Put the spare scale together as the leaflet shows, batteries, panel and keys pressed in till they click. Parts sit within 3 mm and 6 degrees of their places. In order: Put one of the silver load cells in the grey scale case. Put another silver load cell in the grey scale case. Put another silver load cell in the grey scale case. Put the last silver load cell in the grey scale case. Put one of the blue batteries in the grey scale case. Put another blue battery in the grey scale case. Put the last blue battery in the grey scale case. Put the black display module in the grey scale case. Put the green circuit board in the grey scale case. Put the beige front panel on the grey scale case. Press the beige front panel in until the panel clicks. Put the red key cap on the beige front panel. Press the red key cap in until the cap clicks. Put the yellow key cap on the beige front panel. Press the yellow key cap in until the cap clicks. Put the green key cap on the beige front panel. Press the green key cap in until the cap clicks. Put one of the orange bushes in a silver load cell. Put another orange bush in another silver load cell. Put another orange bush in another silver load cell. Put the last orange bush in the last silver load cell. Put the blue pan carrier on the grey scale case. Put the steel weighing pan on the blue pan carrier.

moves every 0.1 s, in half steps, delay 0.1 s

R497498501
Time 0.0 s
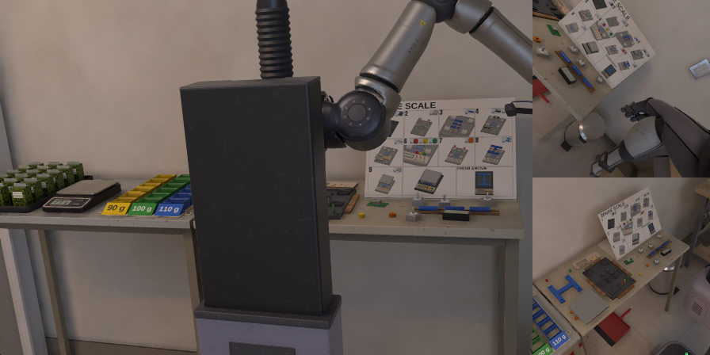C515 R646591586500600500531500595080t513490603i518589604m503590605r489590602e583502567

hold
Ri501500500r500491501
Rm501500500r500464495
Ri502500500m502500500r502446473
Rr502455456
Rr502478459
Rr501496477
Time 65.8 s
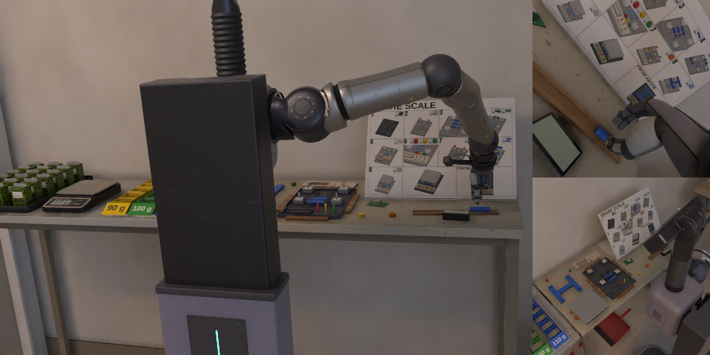C515 R630631641499600500531500595021t513522604i520556605m506556605r492534555e587541574

hold
hold
hold
R497510501501488498500t500499500i500501500
R497520501501476498500t501506499i500498500m500497499e508540498
R500524500500476500500t500501500i500499500m500499500e505540496
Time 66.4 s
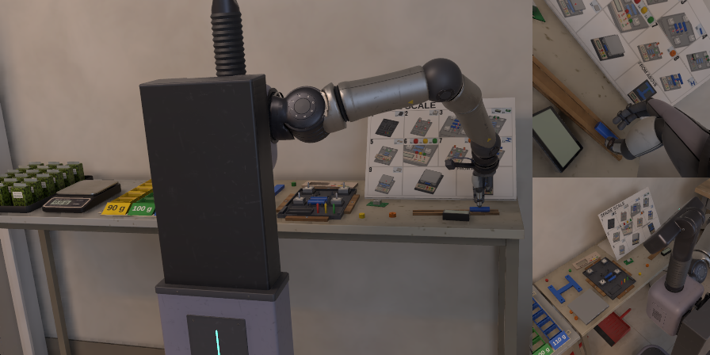C515 R630632641500600500530500595021t513522604i520556605m506556605r492534555e587543574

R501520498t501509498i499496499m500496498r500500499
R499512497t500498501i500501501m500501501r500500501
Ri500501501
Rr500500501
hold
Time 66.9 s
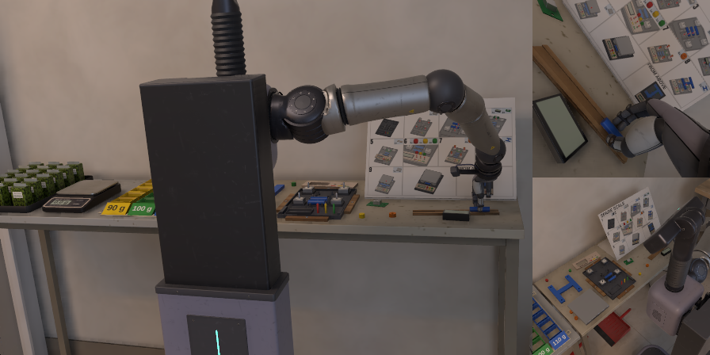C515 R631636641500600500520500598017t513525604i520555606m506555605r492534556e588548574

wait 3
R497500501m500501500
hold
Rm499502500
hold
hold
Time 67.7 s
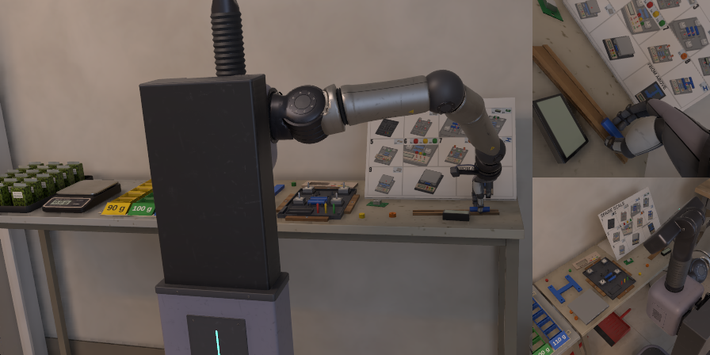C515 R631636641500600500520500598020t513523604i520556606m505555605r492534556e588548574

Rt500505500i500493499m500496500
hold
Rt500505500
R498500499t500501500i500499500
Rt500505498i499498499r500500499
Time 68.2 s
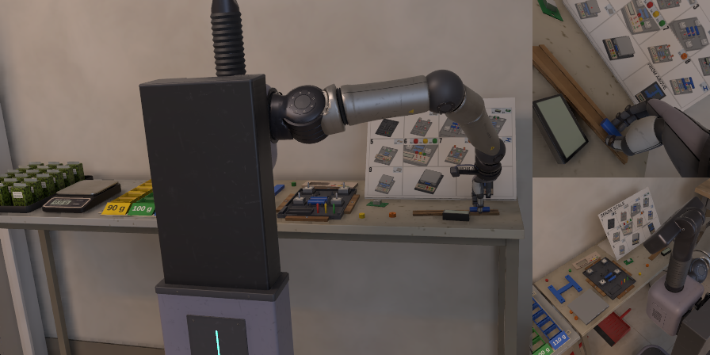C515 R631636641500600500520500598015t513525605i520551606m505553605r492534556e588548574

Rt501509497i499496498m500497498r500500497
Rt501513496i499494498m500495498
hold
Rr500500498
Rr500500498
Rr500500498
hold
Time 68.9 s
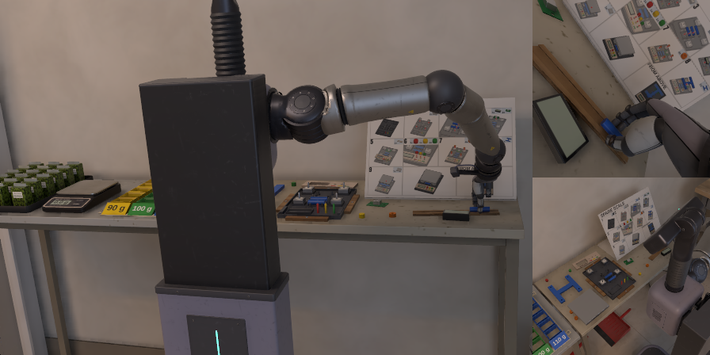C515 R631636641500600500520500598015t513525605i520552605m505554605r492534552e588548574

R494488503r500500498
R487468507
R464458521
R427460538500502500500r500501498
R395474555
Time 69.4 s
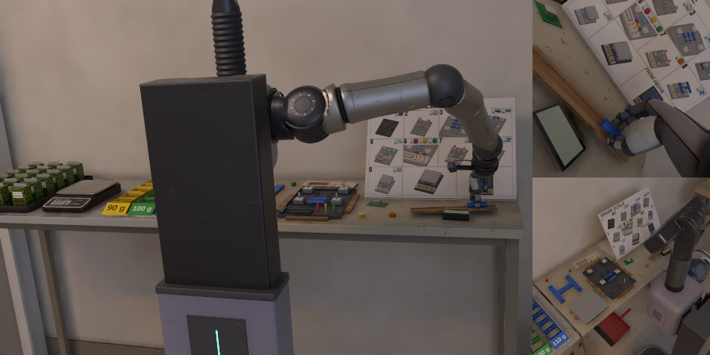C515 R628632643500600500520500598014t512525604i520551605m505554605r492534550e587545574

R376486565498504499500
R366494571498504499500
R363498574500504500500r500501499
R360500575500504500500
R360498575502504501500
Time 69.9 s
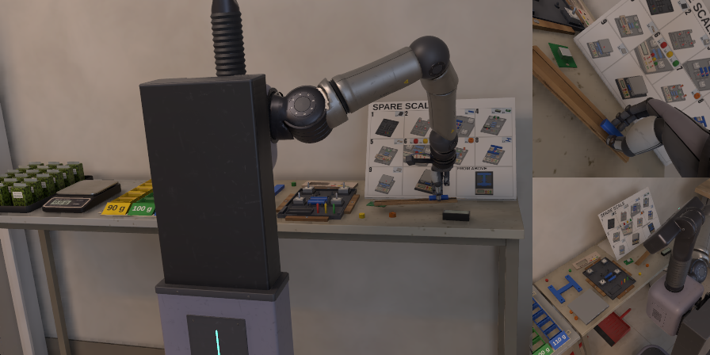C515 R604630656501600500523500597014t512525604i520551605m505554605r492535548e584531586

R358500574500504500500
R359500572500504500500
R359500572499504502500
R361500573499504502500
R361500573501504503500i499494498m500496498
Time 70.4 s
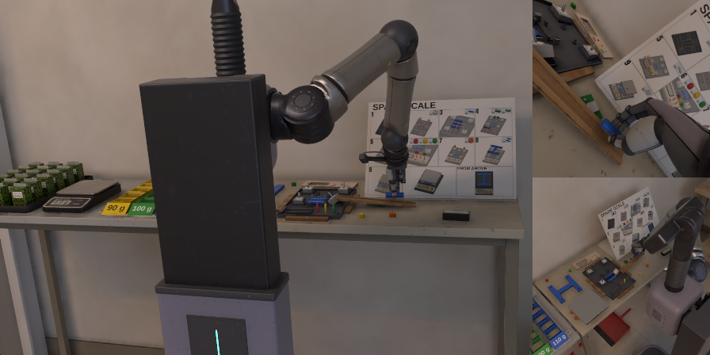C515 R578630671501600500525500597010t512529604i520550605m505552605r492536547e573522608

R361500573502504501500
R361500573
R361500573500504500500
R362500571500504500500e371500578
R367500569500504500500e366504567
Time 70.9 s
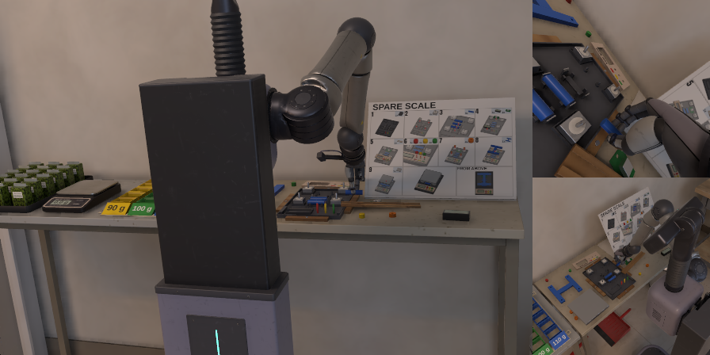C515 R551630685500600500528500596009t512529604i520550605m505552604r492536547e552519629

R381502561500504500500e377508552
R403504550e395512539
R432506534e428512525
Re461510513
R483502507t500509497m500497499
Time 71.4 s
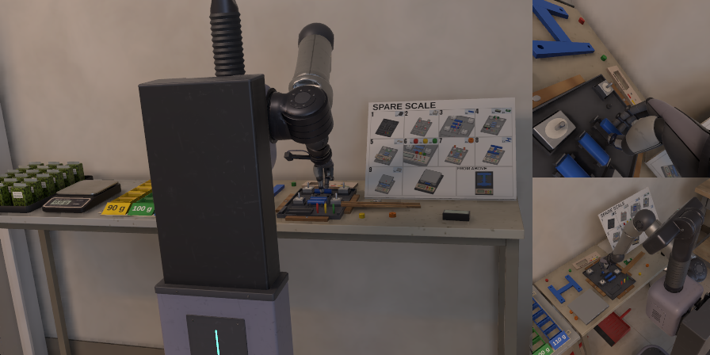C515 R531631696500600499530501595009t512529604i520550605m505552604r492536547e530521639

hold
hold
hold
hold
hold
R501498498
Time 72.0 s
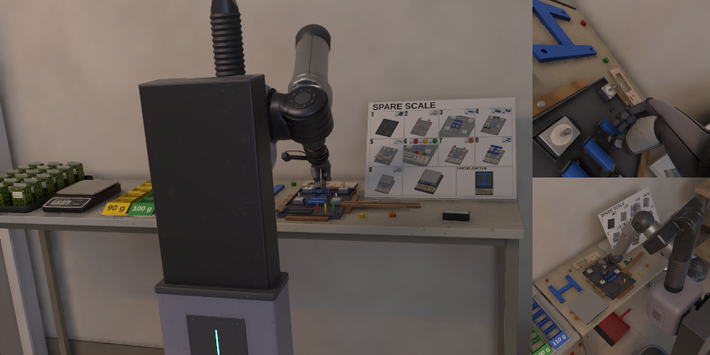C515 R530631696500600500530500595009t511529604i520550605m505552605r492536547e528521640

hold
hold
R500498500
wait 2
R501498498500514500500
R501500498500526500500
R499502497501526498500
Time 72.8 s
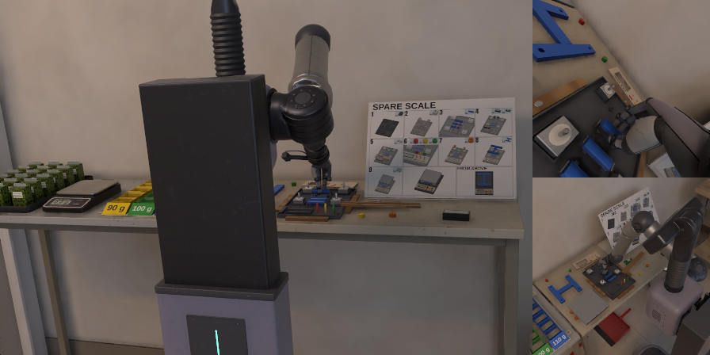C515 R531631696500600500533500594009t511529604i520550605m505552605r492536547e527521640

R496506498
R498510499
R501510498
R501508498
hold
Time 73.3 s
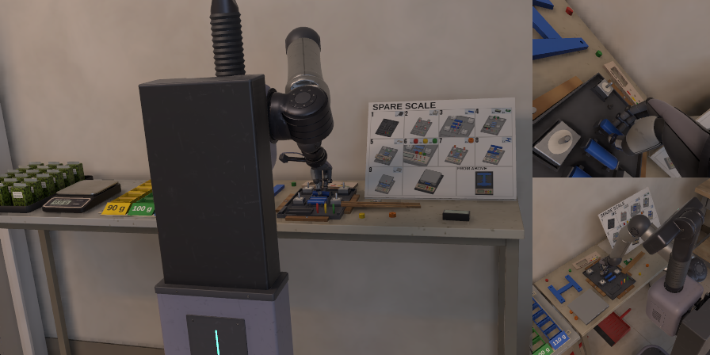C515 R531633696501600500542500591009t511529604i520550605m505552605r492536547e521522641

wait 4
R498500499
hold
hold
R498506499t504521491i498488495m499490495r500500501
R498512499t507536478i496480490m499482490
R498516499t509544466i495474485m498476485
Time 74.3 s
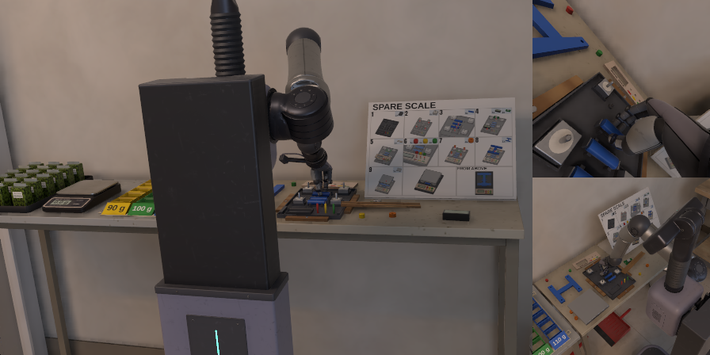C515 R531633696501600500542500591009t511529604i520549605m505552604r492536547e522523641

R498522499m500477486
R498524499t510543467r500500499
R499524502
R500524500i495474485
R500524500t510543466i495475486
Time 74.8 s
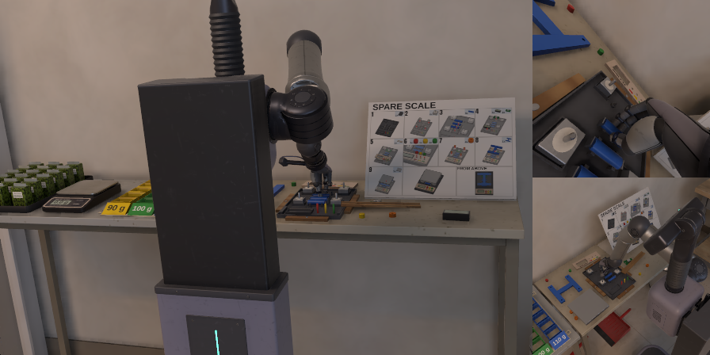C515 R530635696501600501542499591006t511531603i520549605m504551604r492536547e522525642

hold
hold
R500516500t508536477i496480491m500482491
R500508500t502514495i499493498m500493498
R500506500t500499500i500501500m500501500
R499504502t500498500i499502500m500502500
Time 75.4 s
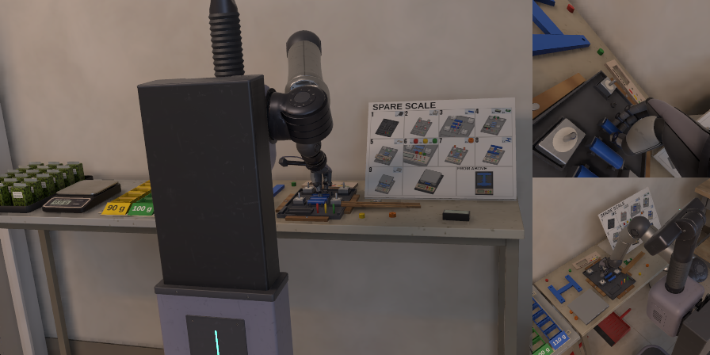C515 R531635696501600501542499591007t511531603i521549605m504551604r492536547e522525642

Rt500497500i499503500m500503500
R500496500t500497500i500504500m500503500
R500476500t501486501i500512500m500513501r500499504
R502454496t502480500i500515500m500515501
R514438487t502485501m501511501r500500505
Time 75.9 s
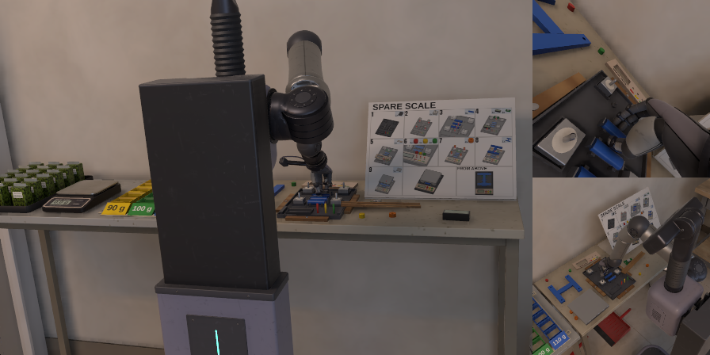C515 R531635696500600500542500591019t510524603i520555605m504557604r492536548e522524642

R533434472r500499505
R566448449t501499500
R592466429i500501500r500499503
R610484414t500501500
R618494407e647484429
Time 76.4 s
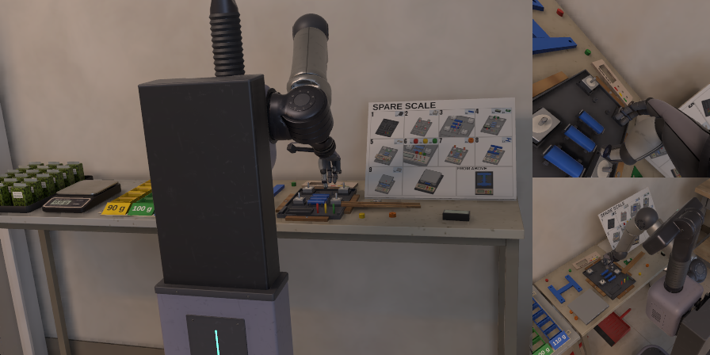C515 R539624690501600500542500591045t513510604i520568605m505568605r492534555e529514635

R620498403
R620500403
R620500403
R620500403
R620500403
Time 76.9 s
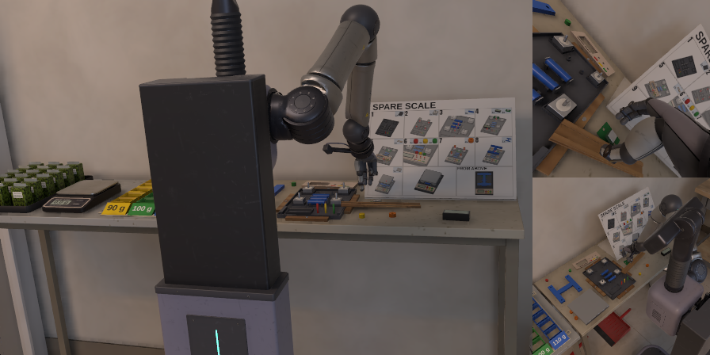C515 R563624672500600500542500591045t513510604i520568605m505568605r492534555e556512619

R620500403
R620500403
R620500403
R620500403
R619502405
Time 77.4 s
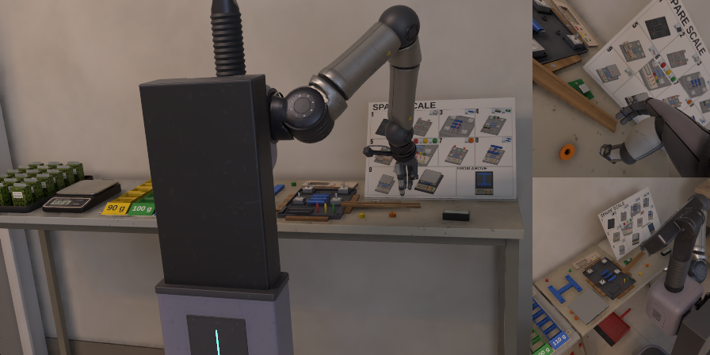C515 R587623653500600500542499591045t513510604i520568605m505568605r492534555e573515596

R615514409498498499500
R605528415
R578544435
R551550457
R526538478
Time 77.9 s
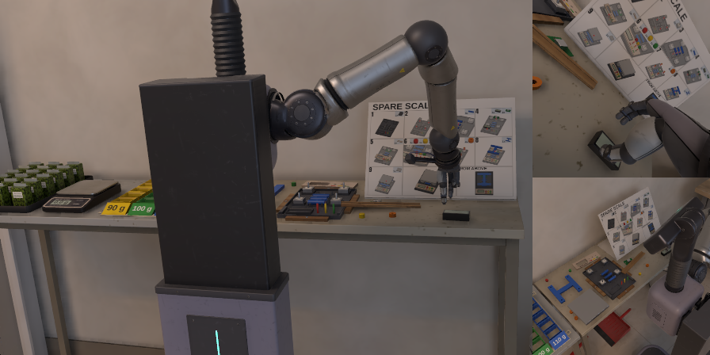C515 R609627636500600500541500591045t512510604i520568605m505568605r492534555e580524574

hold
R504506497500500500500
hold
hold
hold
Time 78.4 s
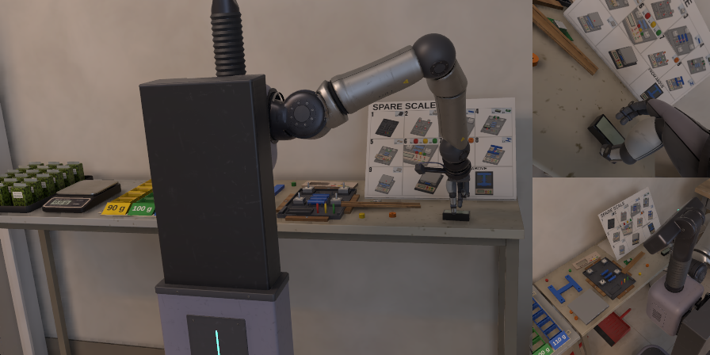C515 R613632633500600500541500591045t512510604i520568605m505568605r492534555e583530571

hold
hold
R498498504
hold
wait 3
R500512500500502500500t500504500i500496500m500496500
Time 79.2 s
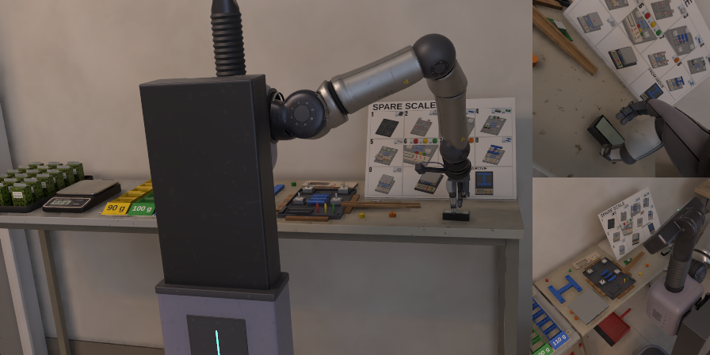C515 R613632634500600500541500591045t512510604i520568605m505568605r492534555e583530571

R502526496500504500500t500512500i500488500m500488500
R502528496t500512500m500488500
R501520498t500502500i500499500m500499500
Rt501506499i500498500m500498499r500500499
Rt501511498i499496499m500496498r500500497
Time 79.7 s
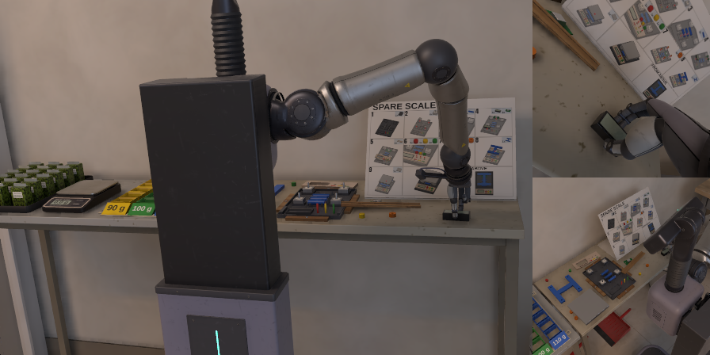C515 R613636633500600500542500591028t512519605i520559605m505559606r492534555e584532572

Rt501515496i499492498m500492497
Rt501512497
R498498499t501513497i499493498m500492498r500500498
R498494499r500500498
R496476500r500500498
